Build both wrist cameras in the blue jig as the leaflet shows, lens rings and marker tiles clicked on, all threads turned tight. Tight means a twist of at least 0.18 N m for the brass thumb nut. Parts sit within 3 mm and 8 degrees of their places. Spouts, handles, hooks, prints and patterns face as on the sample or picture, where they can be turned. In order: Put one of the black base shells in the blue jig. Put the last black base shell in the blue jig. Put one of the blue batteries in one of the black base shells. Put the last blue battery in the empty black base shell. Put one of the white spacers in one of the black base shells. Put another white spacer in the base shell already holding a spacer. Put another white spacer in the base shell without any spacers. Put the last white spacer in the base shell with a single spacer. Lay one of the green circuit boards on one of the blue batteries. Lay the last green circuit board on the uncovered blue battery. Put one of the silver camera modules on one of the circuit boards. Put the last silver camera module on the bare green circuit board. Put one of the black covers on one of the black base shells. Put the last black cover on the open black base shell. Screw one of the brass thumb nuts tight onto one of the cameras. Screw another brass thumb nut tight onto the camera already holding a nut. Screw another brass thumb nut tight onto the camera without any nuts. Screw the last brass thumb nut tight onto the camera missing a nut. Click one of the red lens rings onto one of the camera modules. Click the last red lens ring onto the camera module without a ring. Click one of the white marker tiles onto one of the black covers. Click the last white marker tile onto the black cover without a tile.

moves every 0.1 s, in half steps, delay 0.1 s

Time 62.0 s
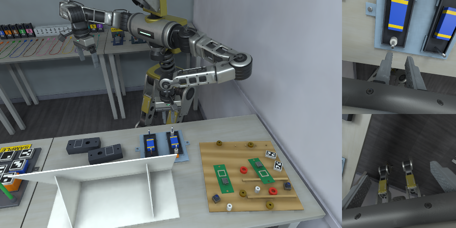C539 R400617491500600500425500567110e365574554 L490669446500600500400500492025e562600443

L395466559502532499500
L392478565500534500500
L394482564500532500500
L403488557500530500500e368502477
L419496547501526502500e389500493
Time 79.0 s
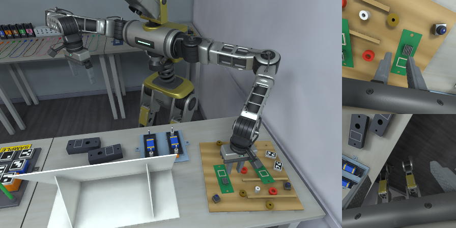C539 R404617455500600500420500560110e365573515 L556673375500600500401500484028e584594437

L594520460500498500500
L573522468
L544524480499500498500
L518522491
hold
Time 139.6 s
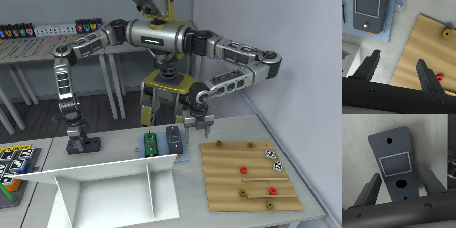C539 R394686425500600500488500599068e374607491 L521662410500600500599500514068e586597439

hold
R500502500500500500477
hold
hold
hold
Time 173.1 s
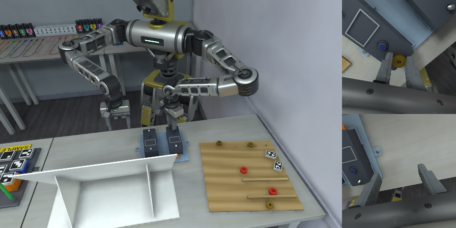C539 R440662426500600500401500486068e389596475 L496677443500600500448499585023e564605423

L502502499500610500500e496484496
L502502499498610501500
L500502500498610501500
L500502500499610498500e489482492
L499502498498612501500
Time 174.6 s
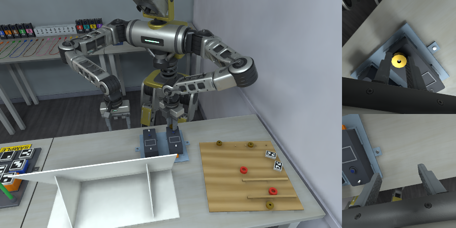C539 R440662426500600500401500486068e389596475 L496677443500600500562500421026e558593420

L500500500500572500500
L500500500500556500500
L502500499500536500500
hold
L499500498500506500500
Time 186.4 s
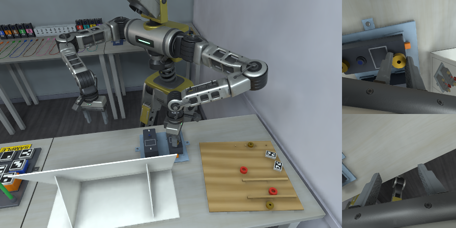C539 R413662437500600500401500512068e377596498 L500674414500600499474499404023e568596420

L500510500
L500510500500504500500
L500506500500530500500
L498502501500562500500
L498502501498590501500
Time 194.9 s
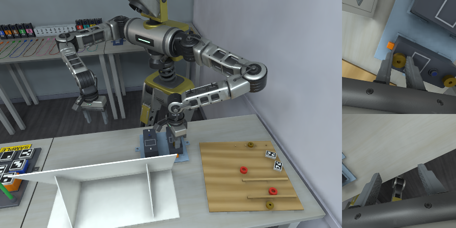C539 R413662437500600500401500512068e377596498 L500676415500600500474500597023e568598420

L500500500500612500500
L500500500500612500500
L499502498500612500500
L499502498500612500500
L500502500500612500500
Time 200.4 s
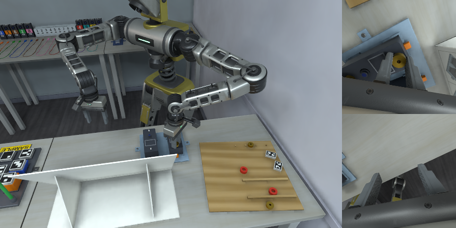C539 R413662437500600500401500512068e377596498 L500676414501600500448500415023e568600420

L500500500500556500500
L500500500500584500500
L500500500500600500500
L500500500500608500500
L500500500500612500500
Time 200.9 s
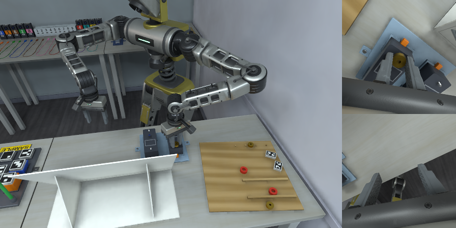C539 R413662437500600500401500512068e377596498 L500676414501600500410500457023e568600420

L500500500500612500500
L500500500500610500500e498494496
L500500500500610500500
L500500500500612500500
L500500500500612500500
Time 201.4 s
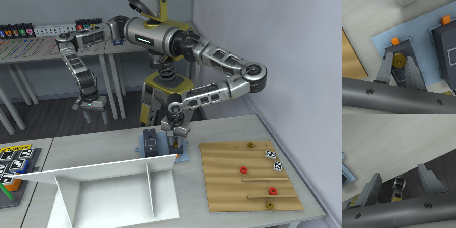C539 R413662437500600500401500512068e377595498 L500677414500600500416500555023e568599420

L500500500500612500500
L500500500500610500500
L500500500500610500500
L500500500500612500500
L500500500500612500500
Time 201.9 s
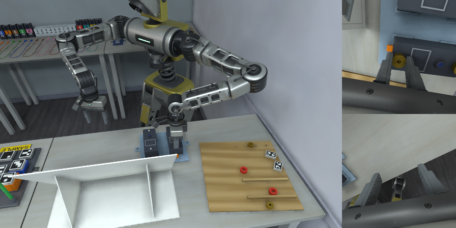C539 R413662437500600500401500512068e377596498 L500677415500600500504500600023e568599420

L500502500500612500500
L500502500500612500500
L500502500500610500500
L500502500500610500500
L500502500498612501500
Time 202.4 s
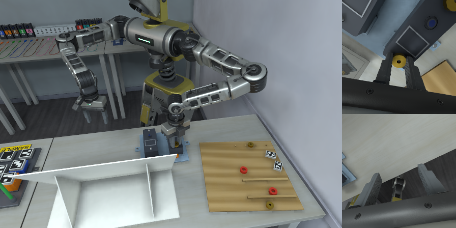C539 R413662437500600500401500512068e377596498 L500677415500600501588500547023e568599420

L499502498498612501500
L499502498500612500500
L499502498500612500500
L499502498498610501500
L500502500498608501500
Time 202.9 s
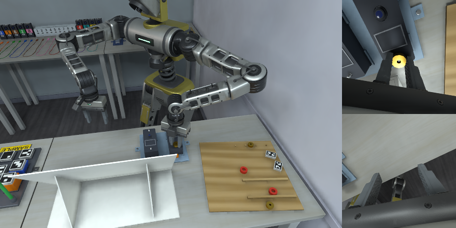C539 R413662437500600500401500512068e377596498 L500677415500600501585500448023e568599420

L499502498500596500500e497496495
L499502498500578500500
L499502498498546501500
hold
hold
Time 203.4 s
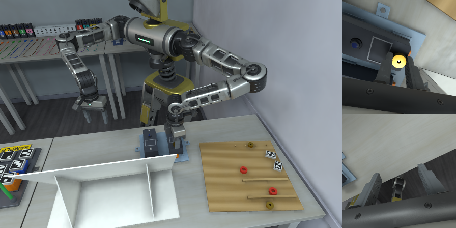C539 R413662437500600500401500512068e377595498 L500677415500600501526500403023e568599420

hold
L498502501500500500510
L498502501500500500508
hold
hold
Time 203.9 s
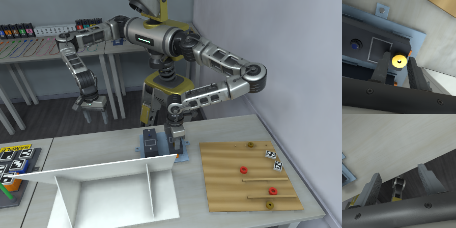C539 R413662437500600500401500512068e377596498 L500677415500600501524501403031e568599420

L502500499498486501500
L502500499498460501500
L500498500500428500500
L498498501500402500500
L499500498500388500500
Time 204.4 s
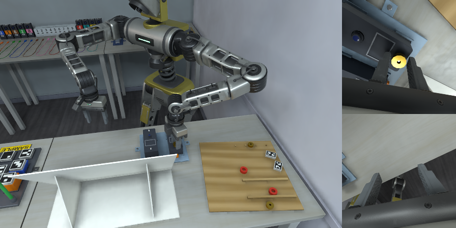C539 R413662437500600500401500512068e377595498 L500677415500600500551500414031e568599420

L500500500500382500500
L500500500500380500500
L500498500500382500500
L500500500500382500500
L500500500500380500500
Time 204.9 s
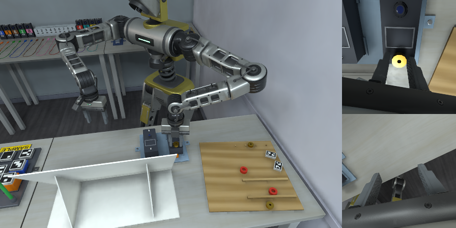C539 R413662437500600500401500512068e377595498 L500677415500600500600500504031e568599420

L500500500500380500500
L500500500500382500500
L500500500500382500500
L500500500500382500500
L500500500500382500500
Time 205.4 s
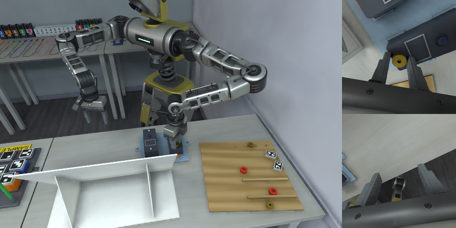C539 R413662437500600500401500512068e377595498 L500677414500600500541500591031e568599420

L500500500500382500500
L500500500500380500500e498496496
L500500500500380500500
L500500500500382500500
L500502500500382500500
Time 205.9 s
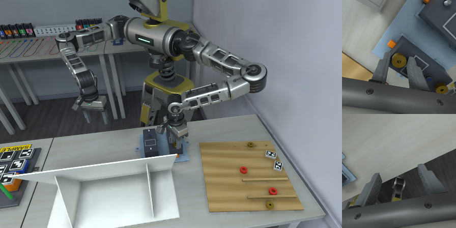C539 R413662437500600500401500512068e377595498 L500676414500600500437500578031e568599420

L500500500500382500500
L500500500500382500500
L500500500500380500500
L500500500500380500500
L500500500498390501500
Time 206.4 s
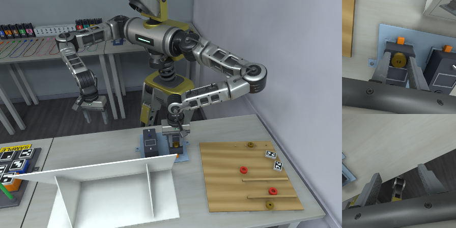C539 R413662437500600500401500512068e377595498 L500677414500600500402501479031e568599420

L500500500498406501500
L500500500500428500500
L500500500500452500500
L498500501500474500480
L500500500500490500500
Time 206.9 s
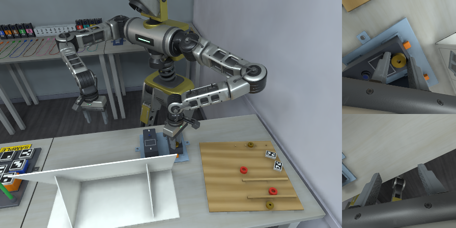C539 R413662437500600500401500512068e377595498 L500677414500600500445500417031e568600420

L500500500
hold
L500500500500514500500
L500500500500540500500
L500500500500570500500
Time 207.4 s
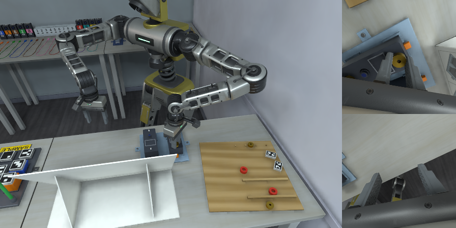C539 R413662437500600500401500512068e377595498 L500677415500600500446500416023e568600420

L500500500500594500500
L500500500500606500500
L500500500500608500500
L500500500500610500500
L500500500500610500500e498496496
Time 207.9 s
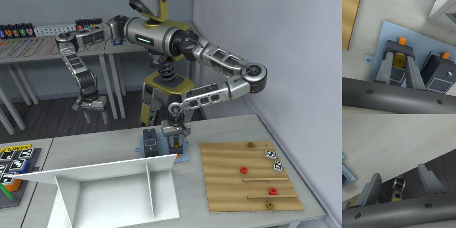C539 R413662437500600500401500512068e377595498 L500677415500600500401500484023e569600421

L500500500500610500500
L500500500500612500500
L500500500500612500500
L500500500500610500500
L500500500500612500500
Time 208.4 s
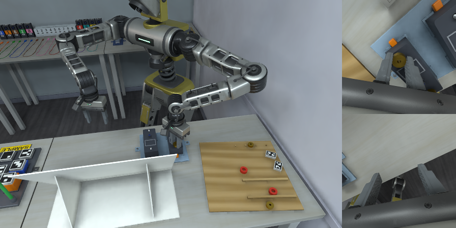C539 R413662437500600500401500512068e377596498 L500677415500600500436500577023e568599420

L500500500500614500500
L500500500498614501500
L500502500498614501500
L500502500499614498500
L498502501499614498500
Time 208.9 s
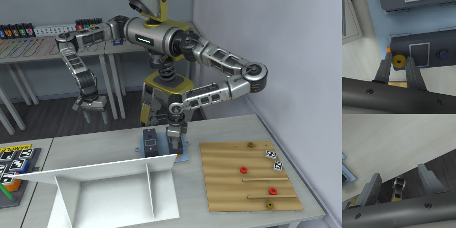C539 R413662437500600500401500512068e377595498 L500677414499600500531500595025e569599421

L500500500500614500500
L500500500500614500500
L500500500498614501500
L500502500498614501500
L499502498500606500500e497496495
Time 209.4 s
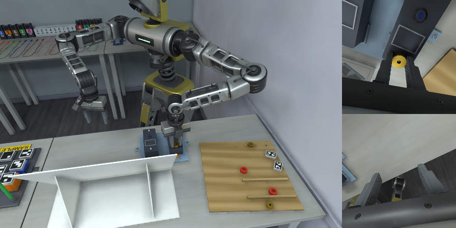C539 R413662437500600500401500512068e377596498 L500677415500600500597500522025e568599420

L500500500500592500500
L500500500500574500500
L500500500500558500500
L500500500500538500500
hold
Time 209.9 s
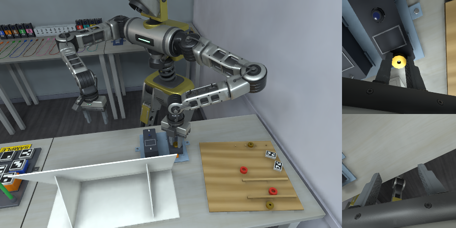C539 R413662437500600500401500512068e377595498 L500677415500600500586500449024e568599420

hold
L500500500500504500500
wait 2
R492498506 L500500500500502500511
R484498513
R480500514
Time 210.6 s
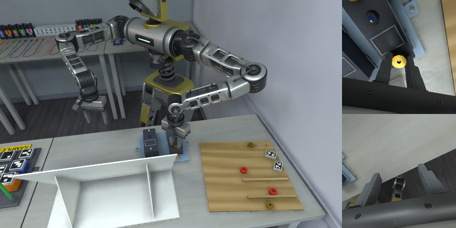C539 R413662437500600500401500512068e377595498 L500677414500600500582500443032e568599420

R482502513 L500498500500502500500
R488502508 L500488500
L502474499
L512466492500492500500
L524468481500480500497
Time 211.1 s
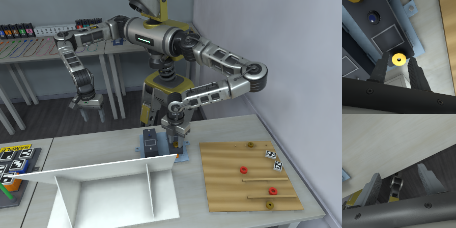C539 R409662440500600500401500512068e374595502 L500674414500600500581500442035e569598421

L545480464500462500500
L564492448500444500500e538480539
L583504434500430500500e540482545
L595510426500420500500e535486543
R500498500 L602510422500416500500
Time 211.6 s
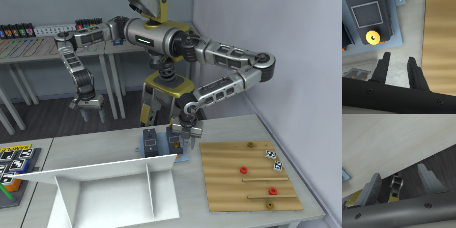C539 R409662440500600500401500512068e374596502 L514670403500600500598500479032e577593430

L603512419500416500500
L603512419499414498500
L601512420499414498500
L603512419499414498500
L603512419499416498500
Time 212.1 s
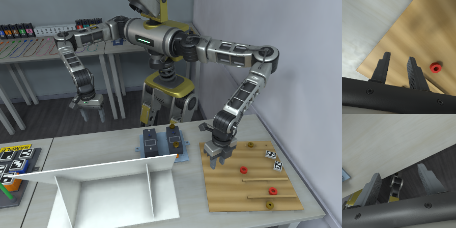C539 R409662440500600500401500512068e374596502 L542673382500600500583500556032e581590435

L601512420499416498500
L599512421499416498500
L594512424499420498500
L586512430498428501500
L571516445497442499500
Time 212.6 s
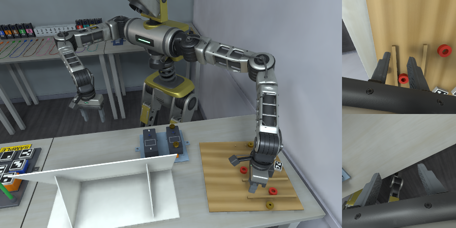C539 R409662440500600500401500512068e374596502 L569676361500600501518499598032e575594427

L551518459499458498500
L528520475499476498500
L513520489499490498500
L505512497
hold
